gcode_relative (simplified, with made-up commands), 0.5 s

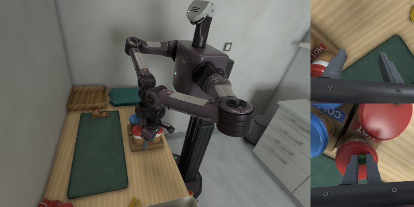R 340 70 175, 0 0 -100, -58 82 0, 13. L 352 262 223, 6 -6 -100, 70 71 0, 56. Base. Camera 515 817 838, -25 -80 -55, -97 24 9

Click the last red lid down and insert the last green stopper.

T1 G91 G1 X-0.6 Y0.2 Z-15.6 A0.0 B0.0 C0.0 S8.4
T2 G91 G1 X-0.3 Y-0.1 Z0.2
